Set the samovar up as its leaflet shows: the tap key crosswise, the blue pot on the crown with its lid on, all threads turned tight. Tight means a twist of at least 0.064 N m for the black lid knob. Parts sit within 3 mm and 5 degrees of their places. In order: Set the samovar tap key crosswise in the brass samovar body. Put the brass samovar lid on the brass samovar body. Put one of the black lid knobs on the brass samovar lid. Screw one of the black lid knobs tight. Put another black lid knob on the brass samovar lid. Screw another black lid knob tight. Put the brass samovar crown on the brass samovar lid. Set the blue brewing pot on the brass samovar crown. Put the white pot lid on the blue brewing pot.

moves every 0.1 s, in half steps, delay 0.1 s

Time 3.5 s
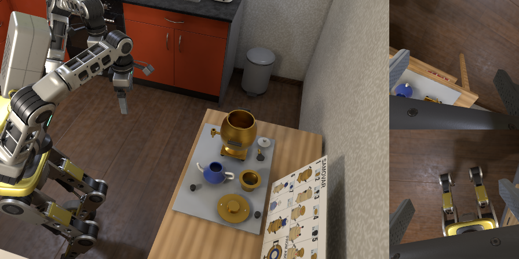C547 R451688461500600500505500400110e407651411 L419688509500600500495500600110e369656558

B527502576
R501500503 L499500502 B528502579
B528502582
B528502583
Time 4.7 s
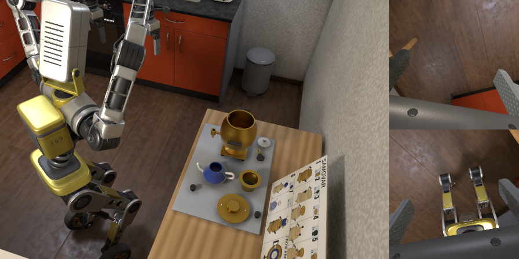C547 R456688543500600500571500430110e456651476 L399688556500600500429500570110e329656559

B523501567
B521501563
B520501558
B519501552
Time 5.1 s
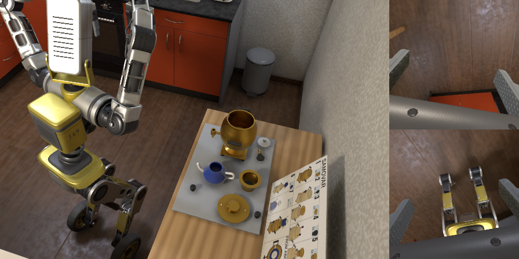C547 R447688563500600500584500445110e460651497 L388688565500600500416500555110e319656555

L502500501 B516501546
R501500498 B514501540
B512500534
B509500527
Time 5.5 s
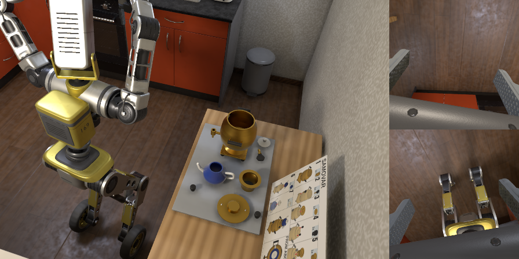C547 R438688576500600500590500457110e461651512 L380688571500600500410500543110e314656551

R503500499 B507500520
B504500513
hold
B501500498
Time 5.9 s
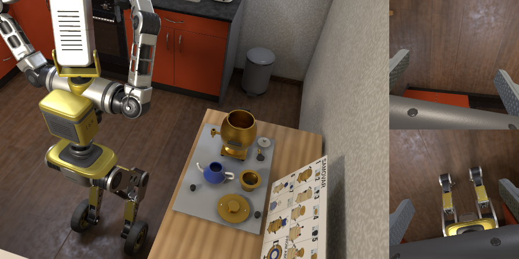C547 R434688581500600500593500462110e461651516 L377688572500600500407500538110e312656549

L501500498 B503500492
R502500501 B505500485
B508500478
R503500499 B510500472
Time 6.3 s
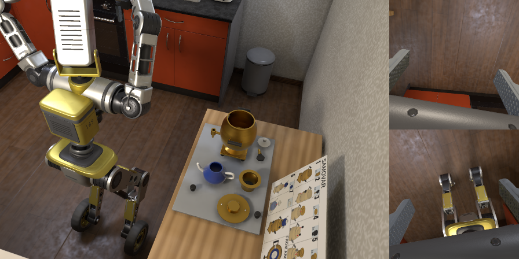C547 R438688581500600500591500459110e463651515 L380688574500600500409500541110e316656555

L502500501 B512500466
B514499459
B516499453
B517499447
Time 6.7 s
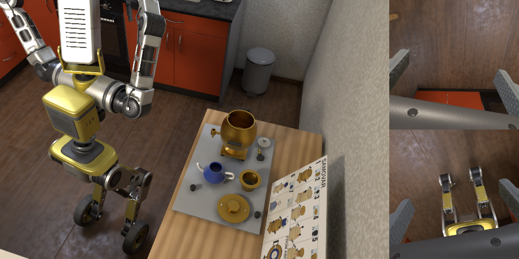C547 R451688580500600500586500449110e468651512 L392688580500600500414500551110e327656569

L502500501 B519499442
B521499438
B522499434
R501500498 B523498429
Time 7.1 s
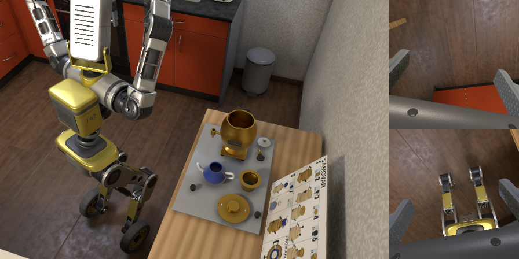C547 R470688576500600500576500435110e475651505 L413688587500600500424500565110e348655588

B524498426
B526498423
B527498421
B527498419
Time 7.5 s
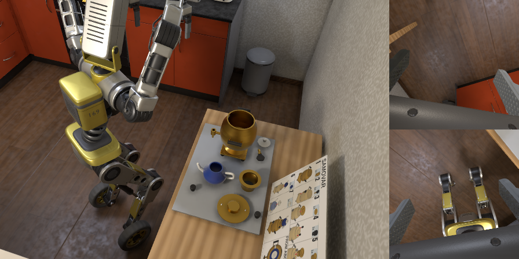C547 R494688566500600500559500419110e482651496 L440688589500600500441500581110e378655606

L501500498 B527498417
B527498416
B528498416
B528498417
